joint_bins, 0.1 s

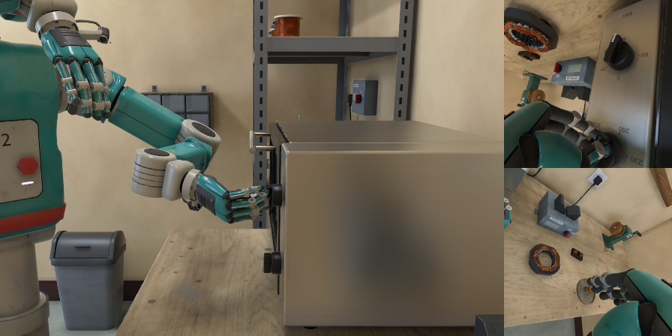R joints 117 18 -84 107 -101 95 -92, 327 15 314, 0 0 -100, 100 0 0, 63, tips 10 -8 81, 14 69 82, 3 70 83, -8 70 80, -19 69 68. L joints 48 46 -67 113 -19 -86 -32, 414 216 186, 54 83 13, -75 42 51, 2, tips 13 -25 82, 14 -39 83, 0 -37 82, -8 -34 80, -18 -35 72. Torso joints 479. Camera 815 -209 345, -69 70 -19, 71 71 0

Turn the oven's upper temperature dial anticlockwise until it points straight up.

128 128 128 128 128 128 128 255 128 128 128 128 128 128 128 128 128 128 128 128 128 128 128 119 128 133 126 107 136 167 0 128 128 128 128 128 128 128 128 128 128 128 128 128 128 128 128
